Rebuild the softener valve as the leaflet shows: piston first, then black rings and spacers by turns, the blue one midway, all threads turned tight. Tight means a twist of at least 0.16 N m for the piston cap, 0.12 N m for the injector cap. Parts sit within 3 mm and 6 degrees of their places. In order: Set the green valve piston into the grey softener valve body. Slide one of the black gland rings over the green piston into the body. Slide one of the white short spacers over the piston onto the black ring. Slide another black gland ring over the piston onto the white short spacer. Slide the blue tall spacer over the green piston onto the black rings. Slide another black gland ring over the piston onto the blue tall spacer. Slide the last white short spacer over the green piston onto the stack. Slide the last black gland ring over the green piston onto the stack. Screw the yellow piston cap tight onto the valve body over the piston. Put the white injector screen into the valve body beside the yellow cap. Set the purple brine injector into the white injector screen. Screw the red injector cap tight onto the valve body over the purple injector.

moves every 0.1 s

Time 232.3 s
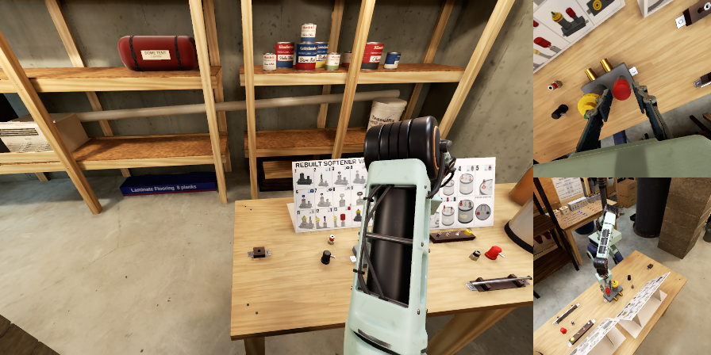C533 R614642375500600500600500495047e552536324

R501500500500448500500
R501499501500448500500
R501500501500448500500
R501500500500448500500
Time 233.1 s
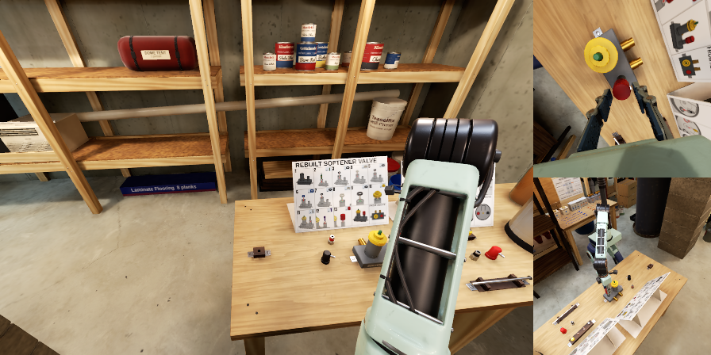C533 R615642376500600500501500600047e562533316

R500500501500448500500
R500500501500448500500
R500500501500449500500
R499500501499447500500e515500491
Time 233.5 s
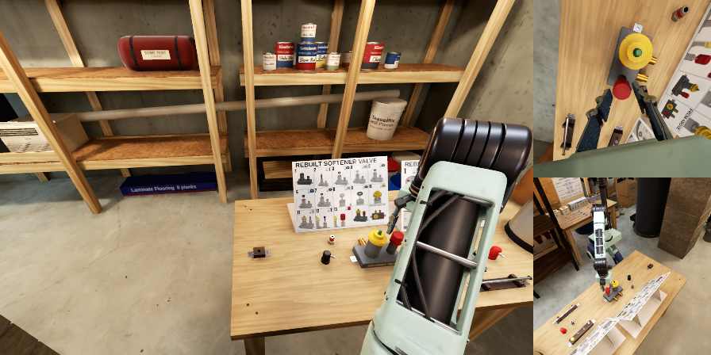C533 R615642376500600500430500571047e567533313

R499500501499447500500
R499500500500448501500
R499500500500447501500
R499500500500449500500
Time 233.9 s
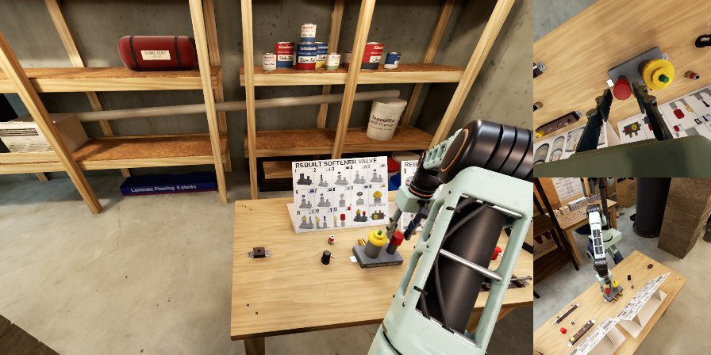C533 R614642376500600500400500499047e573533309

R499500500500448500500
R499500499500447500500
R499500499500447500500
R499500499500448500500
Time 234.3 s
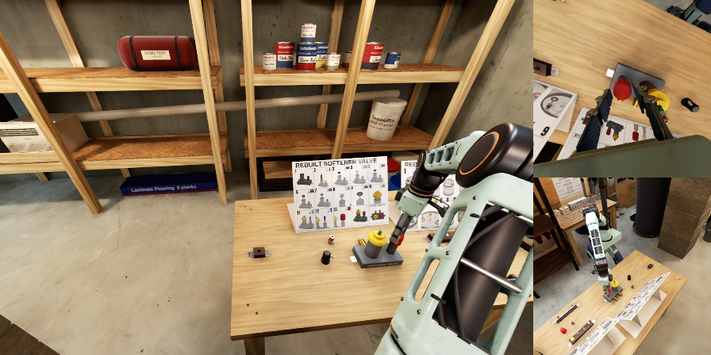C533 R614642376500600500432500427047e577534306

R499500499500449500500
R499500499500448500500
R500500499500448500500
R500500499500448500500
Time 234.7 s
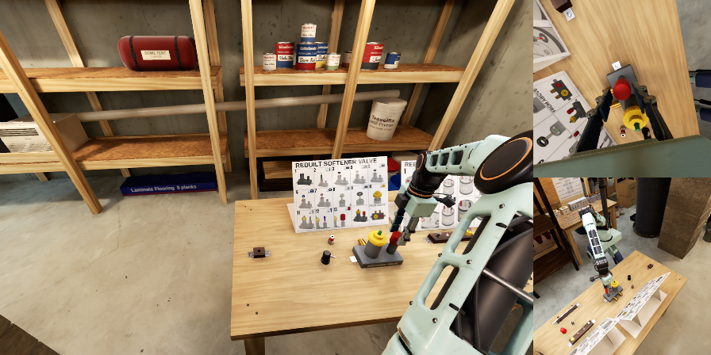C533 R614642376500600500504500400047e582535302

R500500499500447500500
R500500499500451500500
R501500499500462500500
R501500500500477500500
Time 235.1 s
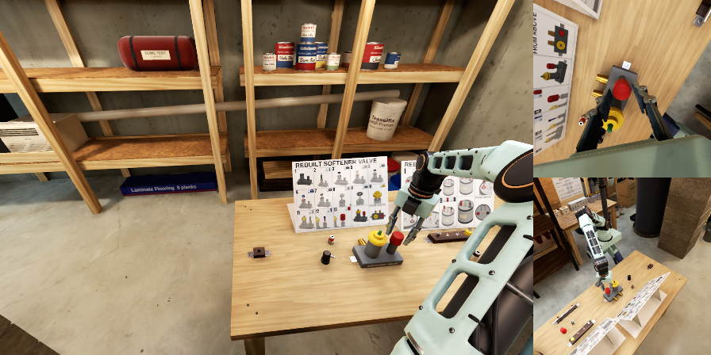C533 R614642375500600500568500427047e587537299

R500500500500489500500
hold
hold
R500501500500500500460
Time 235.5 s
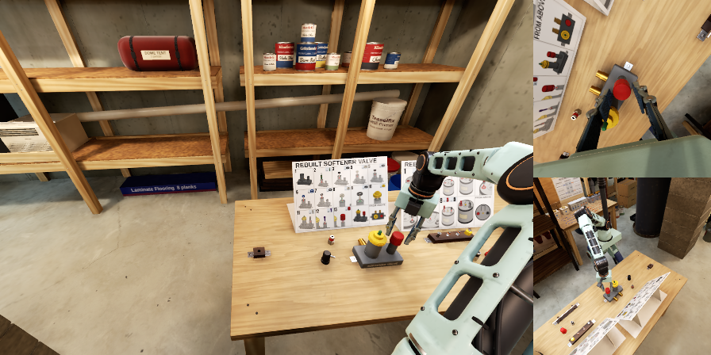C533 R614642375500600500575500434047e587537298

R500501500500500500460
R500500500500500500460
R500500500500500500464
R500500500500502500500
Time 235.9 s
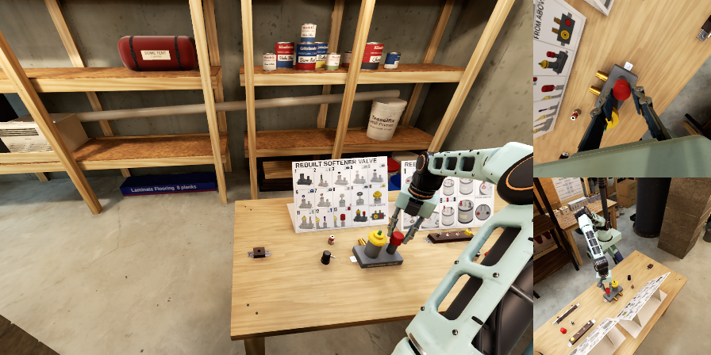C533 R614642375500600500575500434036e587537298

R500500500500508500500
R500500500500517500500
R500500501500533500500
R500501501500546501500
